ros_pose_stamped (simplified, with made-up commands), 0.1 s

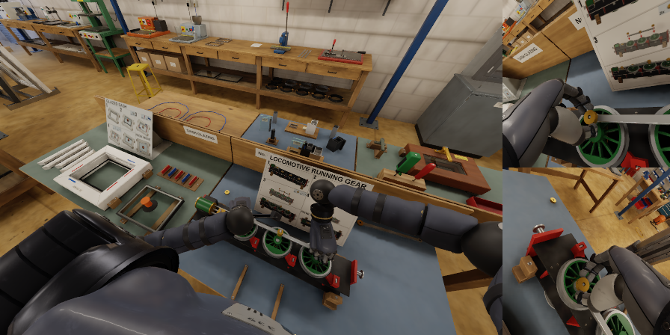R 385 -93 159, 0 0 -100, -86 -50 0, 23, tips 15 28 125, 24 67 125, 6 65 125, -10 40 66, -22 39 60. L 377 188 159, 0 1 -100, -86 -50 0, 22, tips 15 -28 125, 23 -65 125, 7 -65 125, -10 -40 66, -22 -39 60. Base. Camera 121 36 771, 60 30 -74, 45 -89 0
right_pose: {position: {x: 0.3846, y: -0.0935, z: 0.1593}, orientation: {x: -0.867, y: 0.498, z: -0.001, w: 0.002}}
right_gripper: {position: 0.0225}
right_thumb: {thumb_x: 0.0148, thumb_y: 0.0284, thumb_z: 0.1247}
right_index: {index_x: 0.0235, index_y: 0.0670, index_z: 0.1252}
right_middle: {middle_x: 0.0063, middle_y: 0.0649, middle_z: 0.1252}
right_ring: {ring_x: -0.0097, ring_y: 0.0401, ring_z: 0.0659}
right_little: {little_x: -0.0215, little_y: 0.0389, little_z: 0.0597}
left_pose: {position: {x: 0.3769, y: 0.1878, z: 0.1587}, orientation: {x: -0.867, y: 0.499, z: 0.001, w: 0.003}}
left_gripper: {position: 0.0220}
left_thumb: {thumb_x: 0.0148, thumb_y: -0.0277, thumb_z: 0.1246}
left_index: {index_x: 0.0233, index_y: -0.0648, index_z: 0.1254}
left_middle: {middle_x: 0.0066, middle_y: -0.0647, middle_z: 0.1252}
left_ring: {ring_x: -0.0101, ring_y: -0.0402, ring_z: 0.0661}
left_little: {little_x: -0.0215, little_y: -0.0388, little_z: 0.0598}
base: {forward: 0.0000, left: 0.0000, turn_left: 0.000}

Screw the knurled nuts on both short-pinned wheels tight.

right_pose: {position: {x: 0.3842, y: -0.0936, z: 0.1591}, orientation: {x: -0.867, y: 0.499, z: -0.001, w: 0.002}}
right_gripper: {position: 0.0209}
right_thumb: {thumb_x: 0.0148, thumb_y: 0.0274, thumb_z: 0.1247}
right_index: {index_x: 0.0235, index_y: 0.0630, index_z: 0.1252}
right_middle: {middle_x: 0.0063, middle_y: 0.0639, middle_z: 0.1252}
right_ring: {ring_x: -0.0098, ring_y: 0.0402, ring_z: 0.0655}
right_little: {little_x: -0.0213, little_y: 0.0389, little_z: 0.0598}
left_pose: {position: {x: 0.3769, y: 0.1877, z: 0.1587}, orientation: {x: -0.867, y: 0.499, z: 0.001, w: 0.003}}
left_gripper: {position: 0.0032}
left_thumb: {thumb_x: 0.0168, thumb_y: -0.0477, thumb_z: 0.1176}
left_index: {index_x: 0.0223, index_y: -0.0568, index_z: 0.1224}
left_middle: {middle_x: 0.0056, middle_y: -0.0567, middle_z: 0.1212}
left_ring: {ring_x: -0.0101, ring_y: -0.0402, ring_z: 0.0631}
left_little: {little_x: -0.0205, little_y: -0.0388, little_z: 0.0568}
base: {forward: -0.0001, left: 0.0000, turn_left: -0.001}
